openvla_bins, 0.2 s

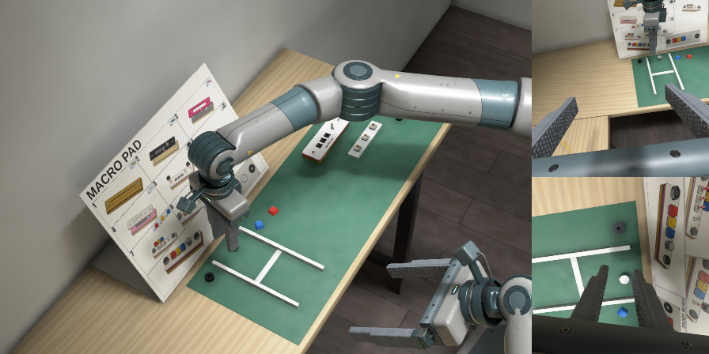R -83 127 1662, 5 65 76, -66 -55 51, 36. L 177 196 1267, -70 11 71, 50 -63 59, 128. Base. Camera 1423, -4 -64 -76

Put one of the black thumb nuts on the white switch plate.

115 148 122 127 100 96 71 128 128 128 128 128 128 255 128 128 128
